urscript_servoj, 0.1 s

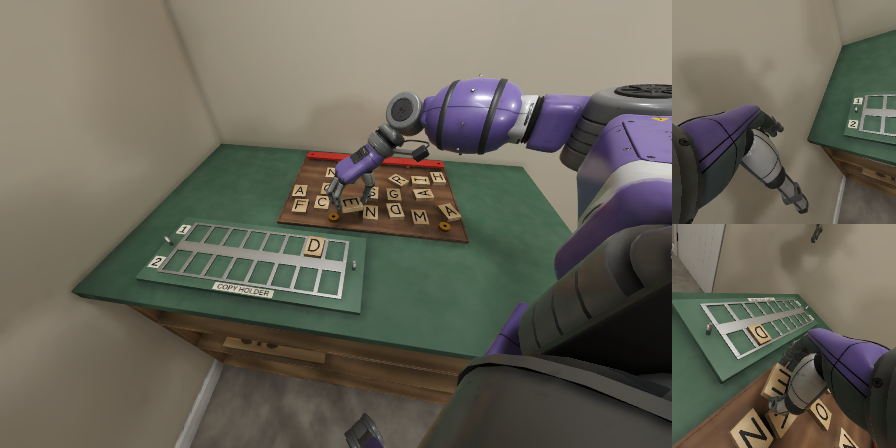R joints 113 84 -96 99 121 -56 -63, 449 -351 80, 4 1 -100, 43 90 3, 49, tips 15 14 124, 23 78 125, 6 77 125, -10 43 55. L joints 82 39 -16 114 47 -115 30, 525 251 248, 0 0 -100, -100 0 0, 96, tips 15 12 123, 21 -106 124, 4 -106 125, -13 -107 122. Torso joints 420. Base. Head -40 47. Camera 151 -51 450, 52 -44 -73, -64 -76 0
servoj([1.9676, 1.4637, -1.6763, 1.7246, 2.1190, -0.9850, -1.1024]) # right
rq_move(126) # right
set_thumb([0.015, 0.014, 0.124]) # right
set_index([0.023, 0.078, 0.125]) # right
set_middle([0.006, 0.077, 0.125]) # right
set_ring([-0.010, 0.043, 0.055]) # right
servoj([1.4370, 0.6783, -0.2850, 1.9827, 0.8152, -2.0045, 0.5207]) # left
rq_move(0) # left
set_thumb([0.015, 0.012, 0.123]) # left
set_index([0.021, -0.106, 0.124]) # left
set_middle([0.004, -0.106, 0.125]) # left
set_ring([-0.013, -0.107, 0.122]) # left
set_torso([0.420])
set_base([0.000, 0.000, 0.0000])
set_head([-0.7005, 0.8217])

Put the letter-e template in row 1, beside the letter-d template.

servoj([2.0410, 1.4038, -1.7471, 1.7143, 2.1976, -1.1141, -1.3224]) # right
rq_move(164) # right
set_thumb([0.016, 0.035, 0.121]) # right
set_index([0.022, 0.068, 0.124]) # right
set_middle([0.006, 0.066, 0.123]) # right
set_ring([-0.010, 0.042, 0.056]) # right
servoj([1.4466, 0.6773, -0.2843, 1.9822, 0.8174, -2.0104, 0.5210]) # left
set_torso([0.417])
